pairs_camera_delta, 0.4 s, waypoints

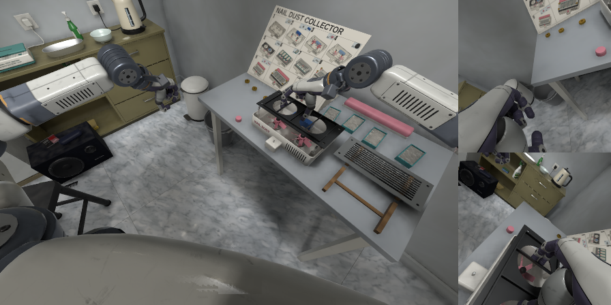R 217 -141 591, -6 54 84, -66 -65 38, 65, tips 15 8 125, 23 87 125, 6 88 125, -10 42 56, -22 42 51. L -207 -166 632, 0 58 81, -37 75 -54, 11, tips 17 -29 106, 18 -66 108, 7 -43 74, -10 -40 66, -21 -40 59. Base. Head 14 54. Camera 520, 0 -58 -81

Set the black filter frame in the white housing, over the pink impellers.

R: position x=-5 y=-2 z=+15 rotation rx=+0.5 ry=+0.3 rz=+0.5 grip=-14 thumb thumb_x=+3 thumb_y=+36 thumb_z=-7 index index_x=-1 index_y=-20 index_z=-2 middle middle_x=+0 middle_y=-17 middle_z=-3 ring ring_x=+0 ring_y=+0 ring_z=+0 little little_x=+0 little_y=+0 little_z=+0 | L: position x=+0 y=+0 z=-1 rotation rx=+0.0 ry=+0.1 rz=+0.0 grip=+1 thumb thumb_x=+0 thumb_y=+1 thumb_z=+0 index index_x=+0 index_y=+0 index_z=+0 middle middle_x=+0 middle_y=+0 middle_z=+0 ring ring_x=+0 ring_y=+0 ring_z=+0 little little_x=+0 little_y=+0 little_z=-1 | base forward=+0 left=+0 turn_left=+0.0 | head pan=+0.0 tilt=-0.1
